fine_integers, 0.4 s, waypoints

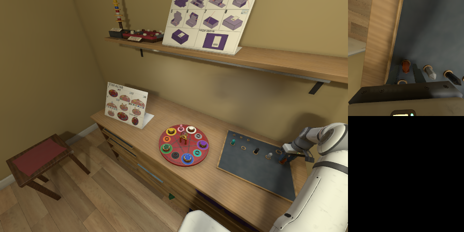R 701 -150 48, 0 0 -100, -42 91 0, 36. Base. Camera -6 197 743, 63 42 -65, 55 -83 0
70066,-15048,4815,-6708,30668,-5,3568,0,0,0

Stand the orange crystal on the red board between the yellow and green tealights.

70066,-15048,4215,-6609,30569,-54,3569,-8,0,1
